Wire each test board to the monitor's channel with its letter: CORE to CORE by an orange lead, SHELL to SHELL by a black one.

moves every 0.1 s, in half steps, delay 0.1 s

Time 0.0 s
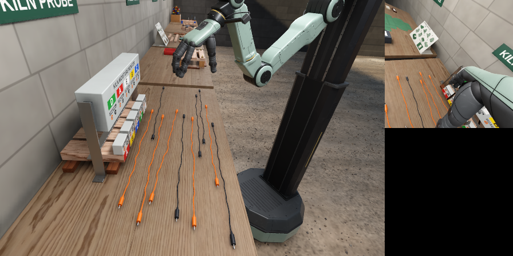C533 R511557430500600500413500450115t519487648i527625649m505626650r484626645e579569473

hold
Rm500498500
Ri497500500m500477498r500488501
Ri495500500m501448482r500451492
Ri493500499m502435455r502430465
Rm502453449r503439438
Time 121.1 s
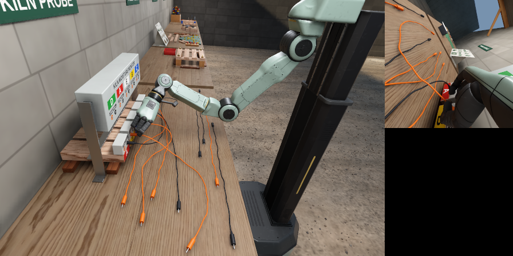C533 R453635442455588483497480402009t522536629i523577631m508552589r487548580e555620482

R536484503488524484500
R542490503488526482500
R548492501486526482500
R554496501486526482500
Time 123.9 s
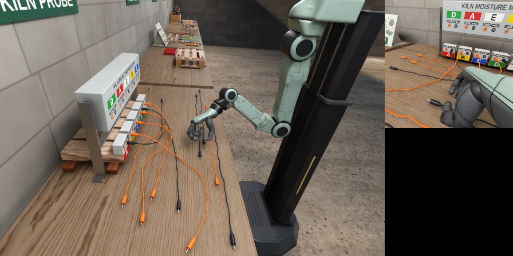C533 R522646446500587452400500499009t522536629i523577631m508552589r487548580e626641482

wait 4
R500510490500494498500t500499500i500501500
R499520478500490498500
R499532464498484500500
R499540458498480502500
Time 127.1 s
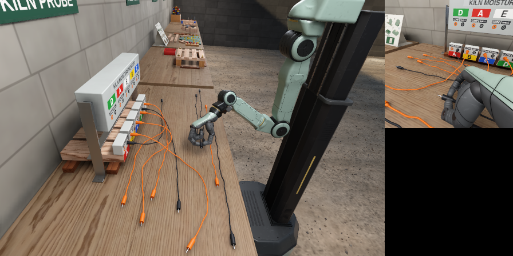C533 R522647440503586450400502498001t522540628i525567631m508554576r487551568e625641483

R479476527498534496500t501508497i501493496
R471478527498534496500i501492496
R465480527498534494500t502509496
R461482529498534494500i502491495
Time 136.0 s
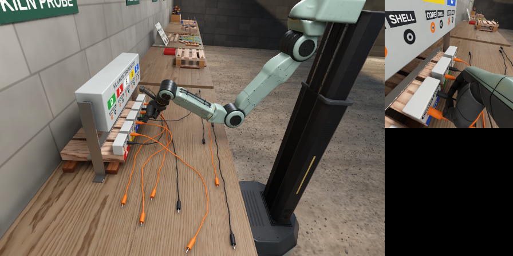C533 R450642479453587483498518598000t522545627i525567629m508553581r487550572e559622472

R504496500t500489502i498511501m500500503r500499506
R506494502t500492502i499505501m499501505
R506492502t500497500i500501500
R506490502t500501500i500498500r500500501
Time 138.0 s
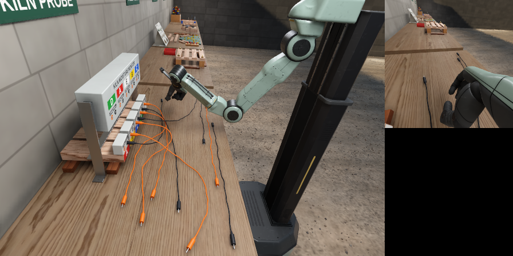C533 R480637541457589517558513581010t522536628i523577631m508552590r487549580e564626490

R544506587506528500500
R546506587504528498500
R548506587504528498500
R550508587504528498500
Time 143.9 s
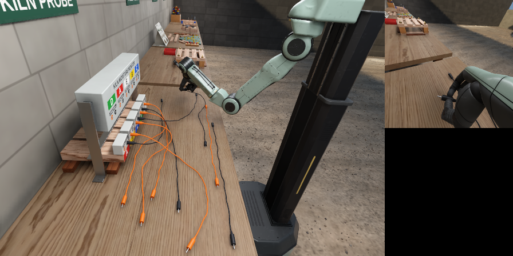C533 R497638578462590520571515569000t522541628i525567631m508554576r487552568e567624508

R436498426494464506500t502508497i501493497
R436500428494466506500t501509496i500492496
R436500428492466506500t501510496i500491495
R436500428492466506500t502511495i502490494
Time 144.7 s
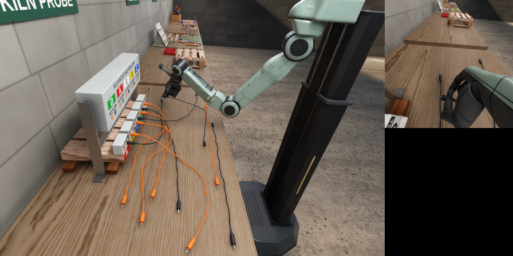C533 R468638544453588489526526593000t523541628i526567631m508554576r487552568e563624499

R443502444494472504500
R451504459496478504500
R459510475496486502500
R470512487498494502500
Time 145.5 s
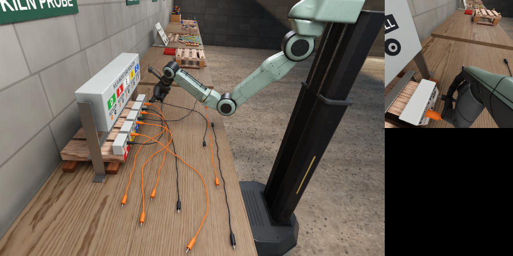C533 R452640531454585475505530595000t523541628i526567631m508554576r487552568e556620497

hold
hold
hold
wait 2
R498500500498502500500t501507497i501494497
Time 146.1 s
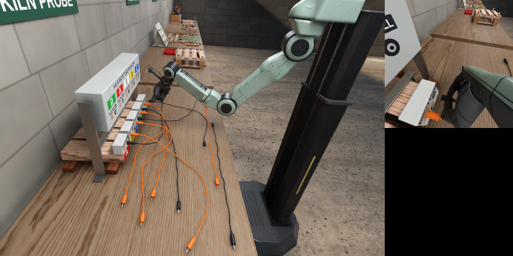C533 R452640532454585475505530595001t523541629i525567632m508554576r487552567e557620497

R496500500496504502500i501493496
R492498500498504502500
R490500500
R488500498
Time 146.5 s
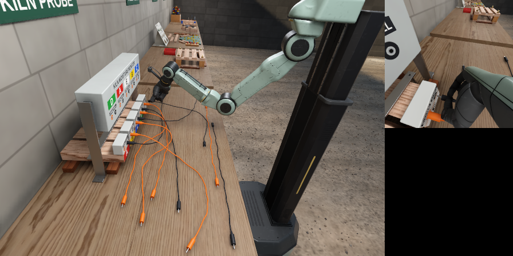C533 R451640532453584475507532595001t523541629i525567631m508554576r487552567e556619497

R488500498
R492498500
hold
hold
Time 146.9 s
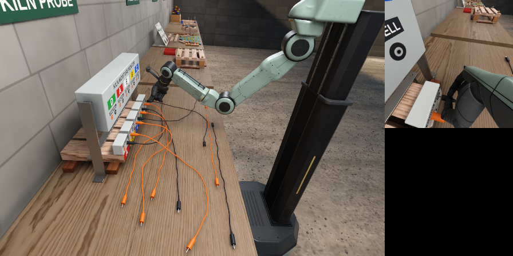C533 R449640531453585475507532595001t523541628i525567631m508554576r487552567e554618497

hold
Rt502511495i502491495r500500501
R498500500t502513494i502489494
R496498500i502488494
hold
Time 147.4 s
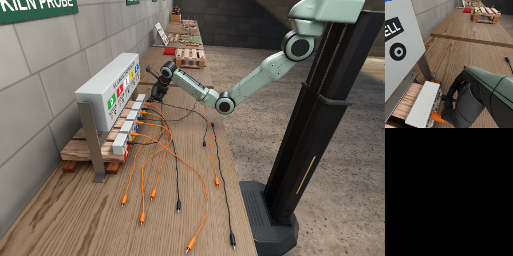C533 R449640531453585475507532595000t522541628i525567631m508554576r487552568e554618497

Rt503516492i503486492
Rt503518491i503484490
R494500500t504521489i504481488
R492500500t504523487i504479486
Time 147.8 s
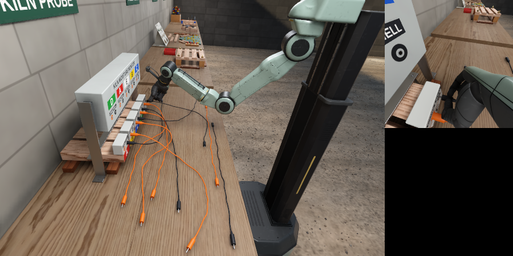C533 R448640531453585475507532595000t523542629i526567631m508554576r487552568e554618497

R490500500t504525485i504477484
R492500500t505526484i505476483
R494500500
R494500500
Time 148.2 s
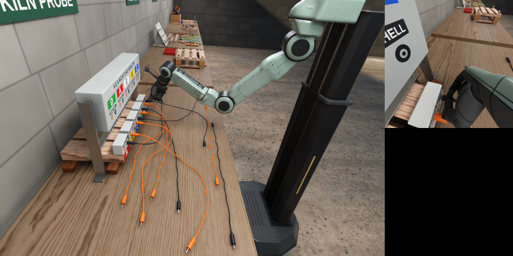C533 R447640531453585475507532595000t522542629i524567631m508554576r487552568e553617497

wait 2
R494500500t504520489i504481488
Rt501507497i501493497
R492502500t500499500i500500501
R496502500i500501500
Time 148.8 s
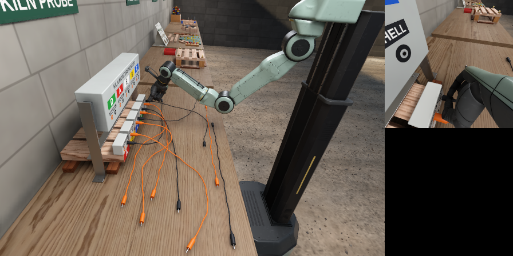C533 R447640531453584475507532595000t522542629i524567631m508554576r487552568e553617497

R508504498t501499500
R522506497t501505499i501494497m500499513r500496512
R530506497t501512495i502488493m500499510r500497509
R528506497t501516493i503485492m500500504r500499503
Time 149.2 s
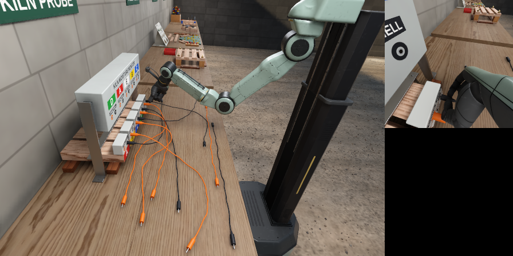C533 R449641531452584475507532595001t522540629i524568632m508553578r487551570e555618497

R516506498t501517492i503484491m500500496r500500497
Rt502514493r500500497
R500498500t502514493m500500496r500501497
R498496500t502516491i502484490m500500496r500501497
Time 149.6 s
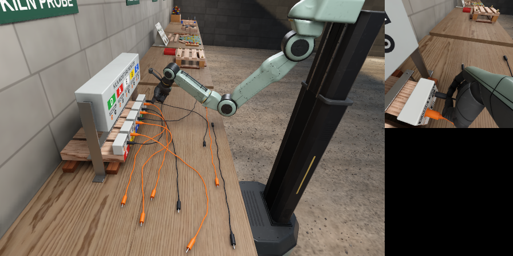C533 R452642531453585475507532595000t523545628i526564630m508552582r487549573e557620496

R492496498t502518490i502482489r500501497
R488496498t503520488i503480487m500501497r500501497
R484496496
R482498494m500501498r500501498
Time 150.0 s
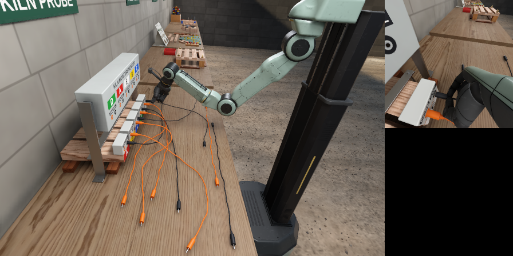C533 R452641531453585475508532595000t521546628i525565630m508553578r487550570e556620497

R480498491
R478498491
R476496491
R472496491
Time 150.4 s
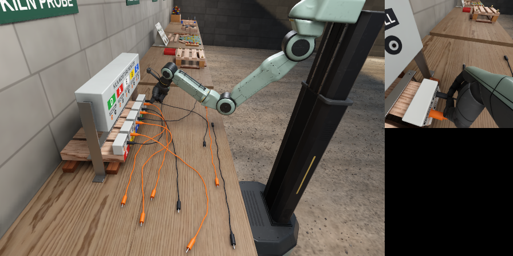C533 R450642531453585476508532594000t520546627i525565630m508554576r487551568e555619496

hold
R474496491
hold
hold
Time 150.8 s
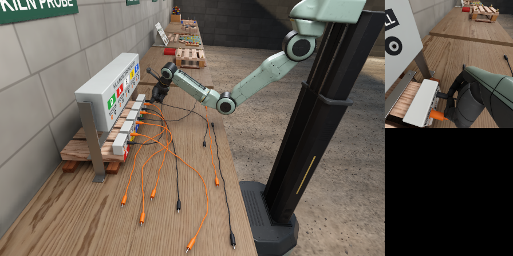C533 R450642531453585476509532594000t519547627i525565630m508554576r487551568e555618496

hold
R480496493t506516492i504482489m500500501
R486498496t504506497i501493495m500499506r500499505
R494498496t503494501i499507499m500498509r500499506
R500498498t503489502i499511500m500499508r500496509
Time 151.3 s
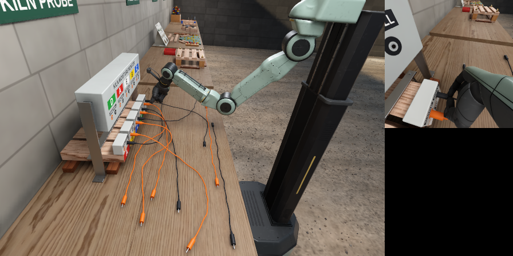C533 R450642531452584476508532594000t520546627i525565630m508553577r487551569e555619496

R502496500t503488503i499511501r500498508
R506492502t501493501i499508501m500500503
R508490504t500498500i500502500m499500505
R508490504i500499500
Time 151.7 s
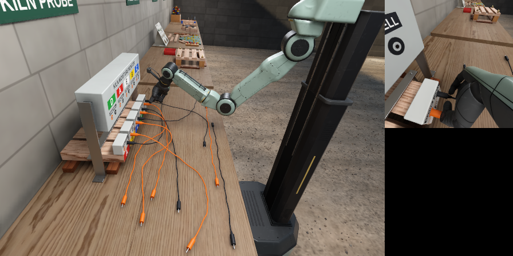C533 R450641530452584475507532595010t523535629i524578630m508552585r487548579e556619496

R510486502500498498500t499501500
R514478500502496498500
R520474505506492496500
R526476509508486494500
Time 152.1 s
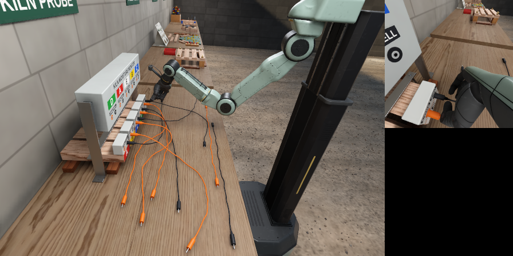C533 R453637531453585475506531595010t522536629i524577630m507552590r487548580e556619497

R532480513512478492500
R536484515516472490500
R542488517518470490500
R548492517518472490500
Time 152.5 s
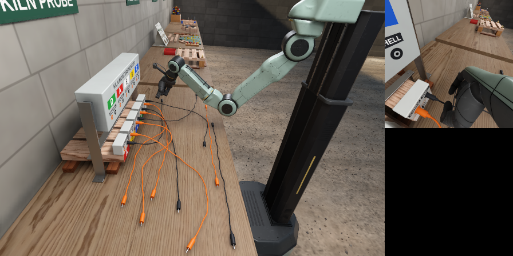C533 R460633534462590477492522597009t522536629i524577630m507552590r487548580e559621498

R552494517516472490500
R554496517516470490500
R558500518518470488500
R562502518518472488500
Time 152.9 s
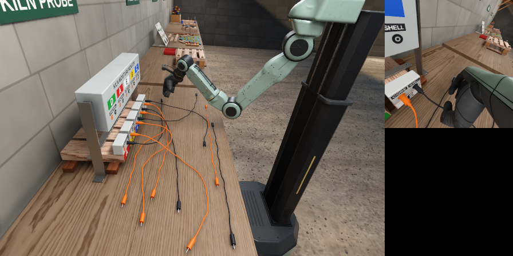C533 R472631538473595482471510595009t522536629i524577630m507552590r487548580e566626499

R564504518516472490500
R568506518516470490500
R568508516518470488500
R568510516518472488500
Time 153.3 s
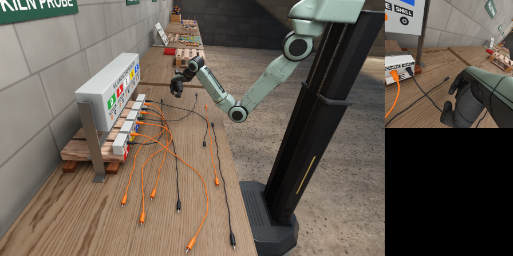C533 R486632542484598491451500587009t522536629i524577630m507552590r487548580e576631498

R568512518516472488500
R568512518516470490500
R568514516518470490500
R568514516518472488500
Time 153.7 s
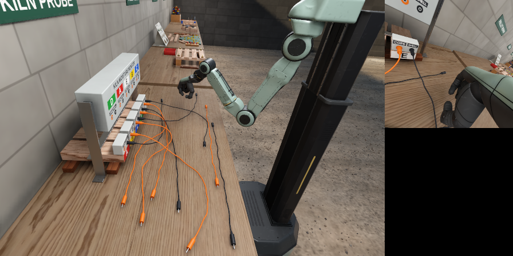C533 R502635546492600502433494574009t522536629i524577630m507552590r487548580e588636497

R564514516516472488500
R560516516516472488500
R558518518518470488500
R556516515518470490500
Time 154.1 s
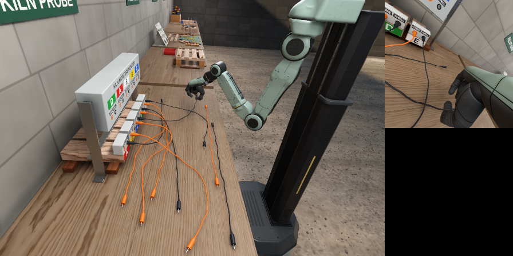C533 R516638551499599514417491556009t522536629i524577630m507552590r487548580e600639493

R552516515516472490500
R546516515516472488500
R540514517518472488500
R536514517518470490500
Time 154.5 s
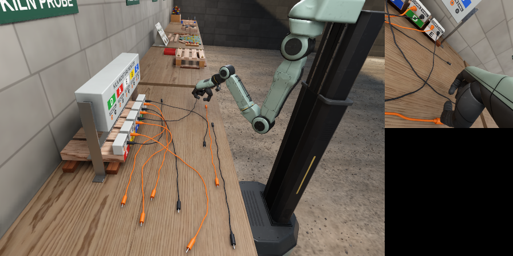C533 R528641555502596528406492534009t522536629i524577630m507552590r487548580e609640489

R530514515518470490500
R522512515518472490500
R516512514514474490500
R510510512512478490500
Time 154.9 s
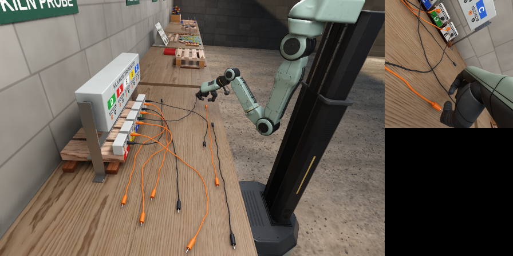C533 R535644559500591541401495511009t522536629i524577630m507552590r487548580e614641486

R506506508510486494500
R504502506506492496500
hold
hold
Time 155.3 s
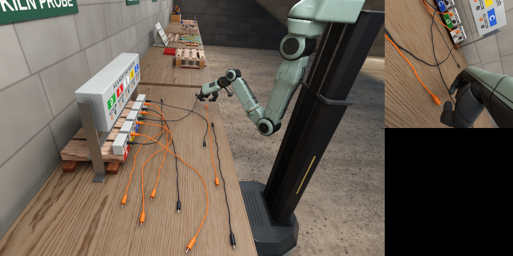C533 R536645561499588548400500499009t522536629i524577630m507552590r487548580e614641485

R498500500500500500500
hold
R500500500
hold
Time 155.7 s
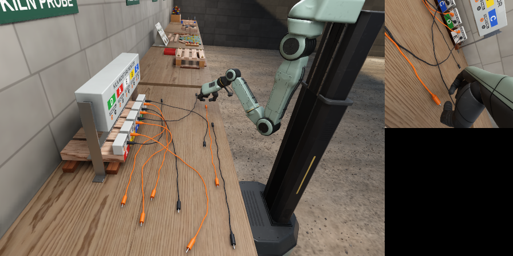C533 R536645561499588548400500498009t522536629i524577630m507552590r487548580e614641486

hold
R500518500
R500538500500498500500
R502550500
R502550500i500498500
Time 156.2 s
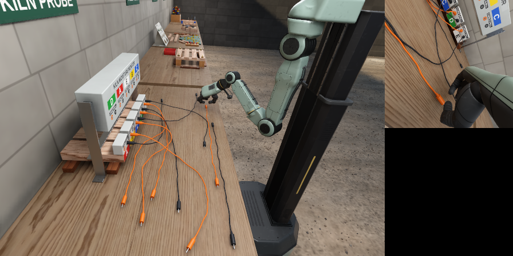C533 R536651561499588548400500498009t522536629i524577630m507552590r487548580e615641484

R500538500t500504500i500495500
R500522498
R500510498i500495500
Rt500502500i500495500
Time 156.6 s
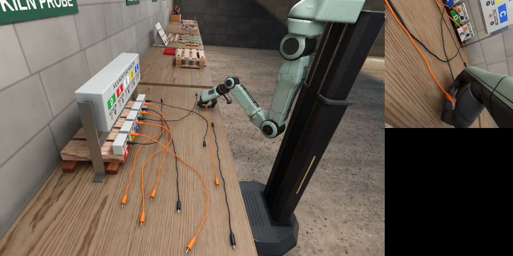C533 R536657562499588548400500498004t522539629i524573630m507552590r487548580e618641481

hold
Rt500502500i500496501
R502506500t500499500i500500501
Rt501504497i501496498m500500498r500500499
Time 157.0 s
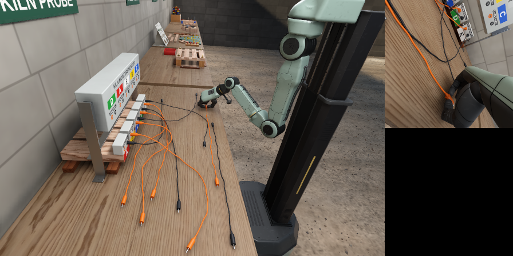C533 R536657561498588548400500498002t522541629i524571630m507552590r487548580e618641480

Rt502509495i502491495m501500496r500500496
Rt502513494i503488494
Rt501511495i502489495m500500496r500500496
R502502500m500500496r500500497
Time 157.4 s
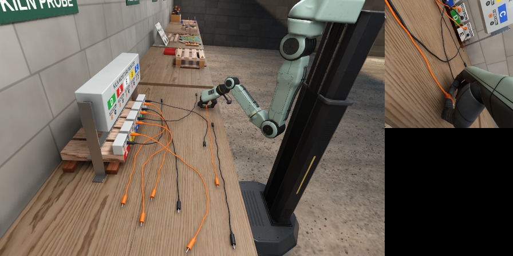C533 R536657562499588548400500498000t523542628i526570629m508552586r487548576e618641480

R500496498i501490496m500500496r500500497
R500482496502498500500t501510496i501490496m500500496r500500497
R498466492502496500500t501508496i501492496m500500496r500501497
R495452476502490498500t501504498i500495498m500500496r500501497
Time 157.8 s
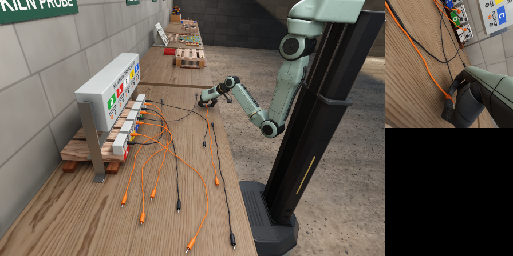C533 R536655561498587549400500497000t522542628i525570630m508552581r487548572e618641481

R487444458502482496500t501503498i500496498m500500497r500501497
R482444437500474494500m500501497r500501497
R474448423500468492500t501505498i501495498r500501498
R468454413502466492500t501506497i501494497m500502499r500502499
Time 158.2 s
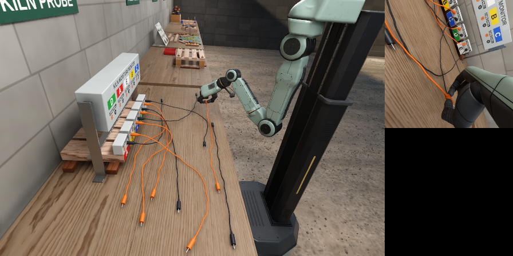C533 R533643550493587549402503481001t522541628i524569630m508553577r487550568e616641484

R464462409502466494500t501507497i501493497
R460468409500466494500t501508496i501492496
R458474407500466494500t501509496
R454480407500466494500
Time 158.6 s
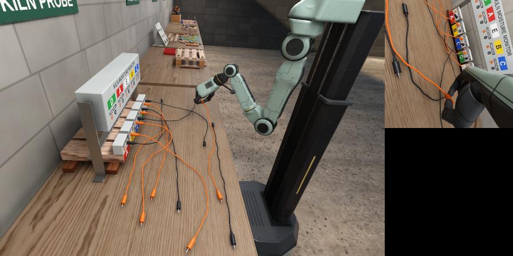C533 R524635530485586549410509457001t522541628i524569630m508554576r487552568e610641486

R452484407500468494500t501511496i502490495
R450488407502470496500
R450492407502470496500
R448494407500470494500
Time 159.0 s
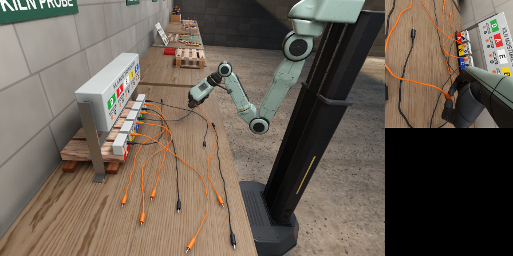C533 R513632510478585547423514438001t522542629i524569631m508554576r487552568e602640487

R446494407500472496500
R448498407500474496500
R448502407500472496500
R446502407500472496500
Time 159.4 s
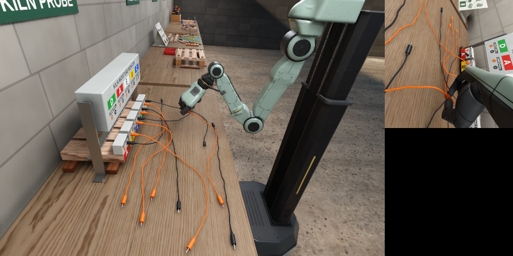C533 R502631489472586543438518424001t522542629i524569631m508554576r487552568e592638485

R446502409502474496500
R446504409502474498500
R446506409500474498500
R446506411500476496500
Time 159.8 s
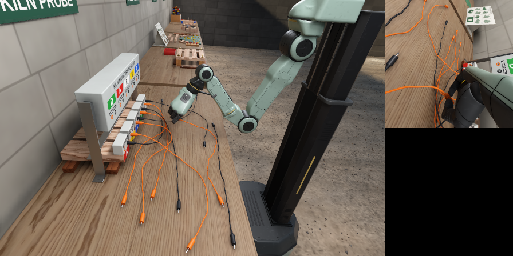C533 R490632469466586539455522413001t522542629i524569631m508554576r487552568e581634480

R446506411500476498500
R446506409502476498500
R446508409502476498500
R444508408500476498500
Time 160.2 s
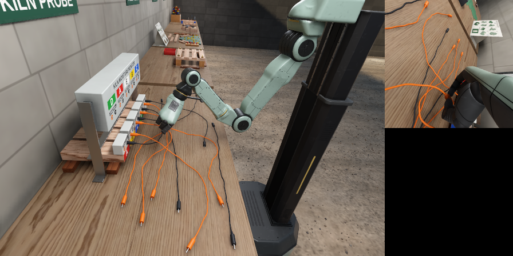C533 R478633449462586535472525407001t522542629i524569631m508554576r487552568e570629473

R444508408500476498500
R444508410502476498500
R444510412502476498500
R446510423500478498500
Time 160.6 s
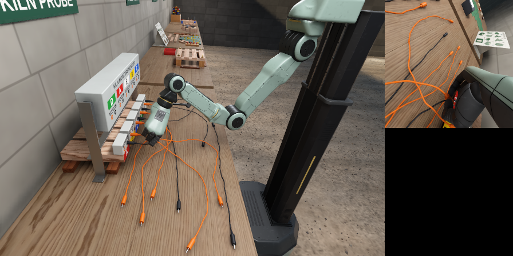C533 R466635429459586529489527404001t522542629i524569631m508554576r487552568e559621464

R450512437500482500500
R455516457498488500500
R463516473498494500500
R474512489
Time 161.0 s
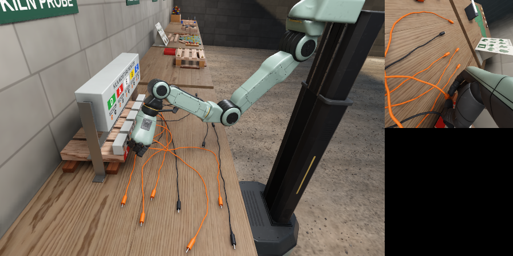C533 R455638417458587525500528404001t522542629i524569631m508554576r487552568e550612458

R484508498
R492504500t502508496i502491495
R498502500500498502500t502505498i501494497m500500499r499500499
Rt501504498i500495497
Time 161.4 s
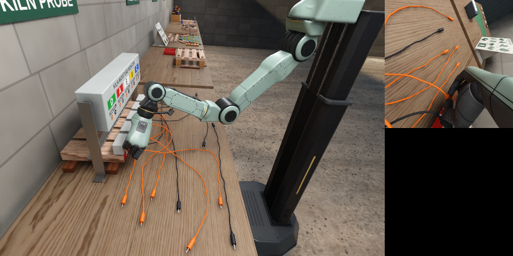C533 R452640416457587525501528404001t522542629i525569631m508554576r487552568e548609457

hold
hold
hold
hold
R496498500500498500500t501506497i501494497m500500501
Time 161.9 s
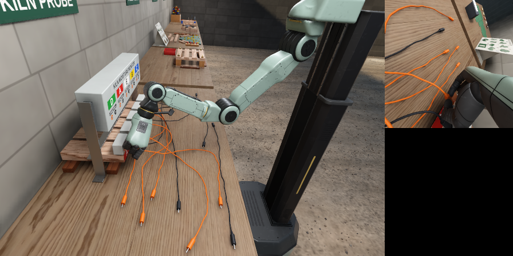C533 R452640416456587525501528404001t523541629i524569630m508554575r486552567e548610457

R492496502500498502500t501507497
R490496502500498502500i501493497
R490500502
R490500500
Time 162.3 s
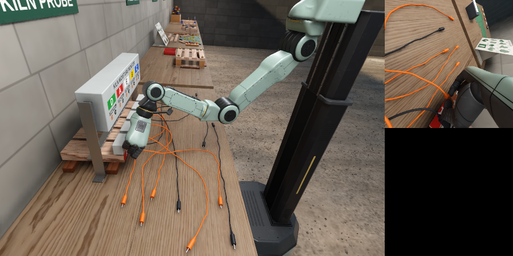C533 R450639416455586524502528404001t523541629i524569631m508554576r486552567e547609457

R490500500
R490498500
R492498500
R494500502
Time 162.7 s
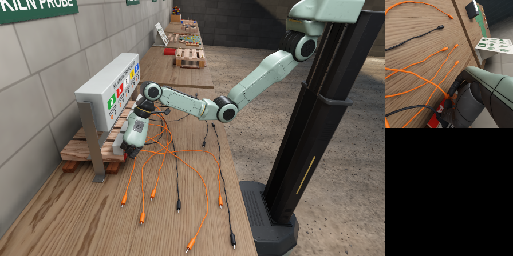C533 R448639416455586524502528404001t523541629i524569631m508554576r486552567e545607457

R496500502t500508496
Rt500510495i502491495
Rt500511495i502490495
Rt500513494i502489494
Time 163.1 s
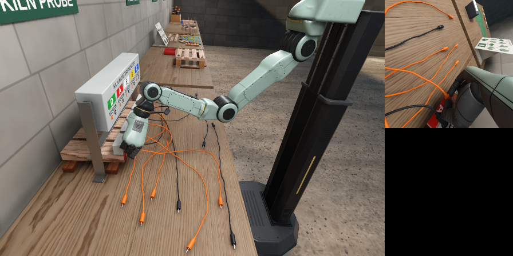C533 R448639416455586524502528404001t523541629i525569631m508554576r486552567e545607457

Rt500514493i502487493
Rt501518490i503484490r501500501
Rt502525485i505478485
R496500502t502526485i505477484
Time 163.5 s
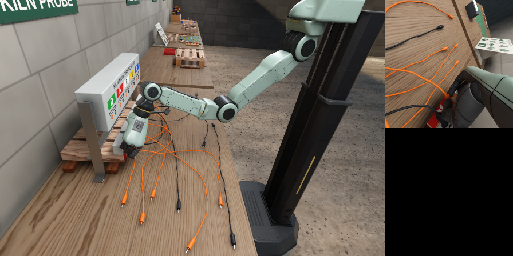C533 R448639416455586524502528404001t524541629i526568631m508554576r486552567e545607457

R496500500t502526484i503477484
R494498500
Ri505476484
hold
